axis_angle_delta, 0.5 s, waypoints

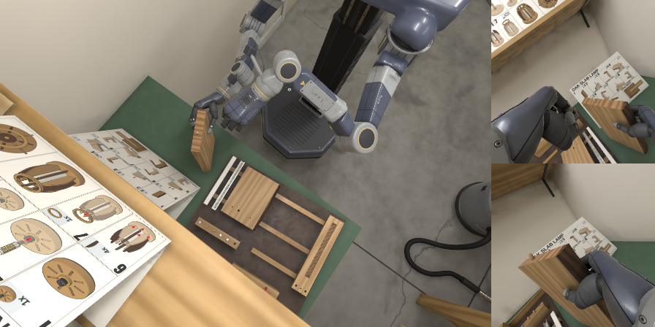R 631 -109 1067, 76 56 -32, 61 -79 7, 22, tips 15 26 125, 21 63 125, 4 62 126, -14 61 122, -28 60 109. L 585 -17 1223, 32 -13 -94, -94 11 -33, 0, tips 20 -44 92, 17 -56 127, 6 -43 82, -10 -39 70, -22 -38 61. Base. Camera 802 256 2103, -17 -16 -97, -68 73 0

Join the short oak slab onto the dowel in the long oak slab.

right position: 0.0 0.0 0.1; gripper: 0.7; thumb: 0.1 3.7 -1.5; index: -0.1 -2.1 -0.8; middle: 0.0 -0.9 -0.3; ring: 0.1 -0.5 -0.2; little: 0.1 -0.2 -0.1
left position: 0.0 0.0 0.0; rotation: -0.82 -0.28 0.50 0.1; gripper: 9.6; thumb: -0.5 5.6 3.2; index: 0.4 -5.0 -0.3; middle: -0.2 -6.2 4.3; ring: -0.2 -6.7 5.2; little: -0.6 -6.3 4.3
base: 0.0 0.0 0.0
